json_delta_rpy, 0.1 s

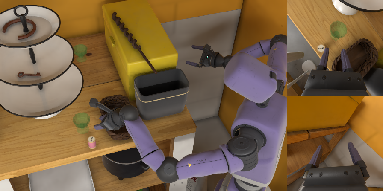R 427 -352 54, 98 -5 -19, 6 -84 53, 68. L 558 214 102, 72 -4 -69, 4 -99 10, 32. Camera 3 955 1200, 31 -62 -72, -89 -46 1

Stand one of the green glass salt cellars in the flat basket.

{"left": {"position": {"x": 14.3, "y": 2.6, "z": -0.8}, "rotation": {"roll": -0.5, "pitch": -2.0, "yaw": 2.9}, "grip": 0.42}}
